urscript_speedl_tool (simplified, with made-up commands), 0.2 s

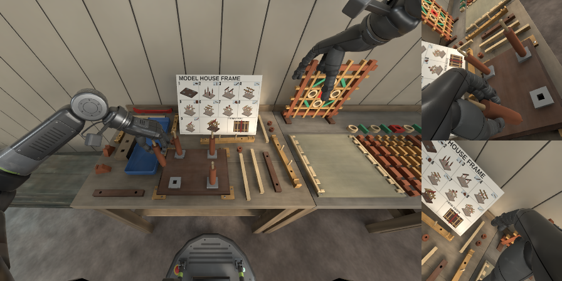R 271 187 366, 0 100 0, -17 0 98, 96, tips 15 -12 123, 23 106 124, 6 106 125, -10 40 66, -21 39 60. L -189 397 302, 0 100 0, -98 0 -22, 18, tips 16 -29 125, 24 -63 125, 6 -62 126, -10 -42 56, -22 -42 51. Base. Head 0 45. Camera 1349, 0 75 66, 100 0 0

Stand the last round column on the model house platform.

right: speedl(in_tool([-0.002, -0.001, 0.000, 0.00, 0.00, 0.00]), a=5)
right: rq_move(0)
right: set_thumb([0.000, 0.000, 0.000])
right: set_index([0.000, 0.000, 0.000])
right: set_middle([0.000, 0.000, 0.000])
right: set_ring([0.000, 0.000, 0.000])
right: set_little([0.000, 0.000, 0.000])
left: speedl(in_tool([0.170, -0.096, 0.027, 0.02, -0.01, 0.57]), a=5)
left: rq_move(246)
left: set_thumb([-0.008, 0.004, -0.004])
left: set_index([0.000, 0.000, 0.000])
left: set_middle([-0.002, 0.001, -0.005])
left: set_ring([0.002, -0.005, -0.003])
left: set_little([0.000, 0.000, 0.000])
set_base([0.000, 0.000, 0.00])
set_head([0.00, 0.00])
